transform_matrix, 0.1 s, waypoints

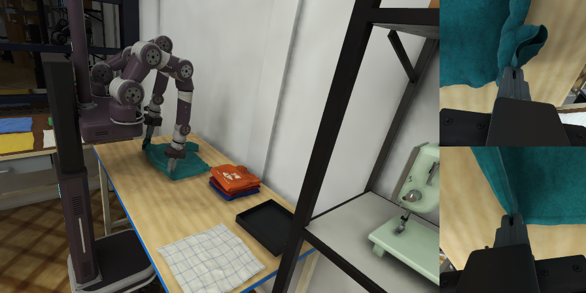R 269 -159 55, -24 0 -97, 97 0 -24, 4. L 262 125 126, -20 6 -98, -98 6 21, 2. Base. Camera -218 -1180 711, 55 73 -41, 82 -56 11
right matrix: 0.003 0.970 -0.244 0.269 1.000 -0.002 0.003 -0.159 0.002 -0.244 -0.970 0.055; gripper: 0.004
left matrix: -0.070 -0.977 -0.202 0.262 -0.996 0.058 0.064 0.125 -0.051 0.206 -0.977 0.126; gripper: 0.002
base: 0.000 0.000 0.000

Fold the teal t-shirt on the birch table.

right matrix: 0.003 0.963 -0.270 0.273 1.000 -0.002 0.003 -0.160 0.003 -0.270 -0.963 0.055; gripper: 0.006
left matrix: -0.072 -0.979 -0.189 0.275 -0.996 0.060 0.066 0.127 -0.053 0.193 -0.980 0.126; gripper: 0.000
